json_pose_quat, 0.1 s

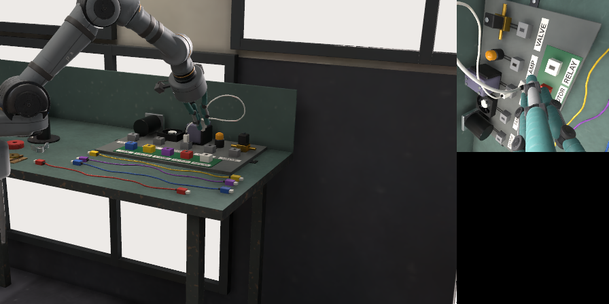R 659 -349 144, 59 2 -81, -43 -84 -33, 17. Base. Camera -859 -1101 555, 88 38 -29, 41 -91 3
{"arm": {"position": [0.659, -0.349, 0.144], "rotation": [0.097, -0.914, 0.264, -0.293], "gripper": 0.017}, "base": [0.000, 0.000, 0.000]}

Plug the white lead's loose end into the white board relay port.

{"arm": {"position": [0.659, -0.353, 0.107], "rotation": [0.088, -0.913, 0.259, -0.303], "gripper": 0.008}}
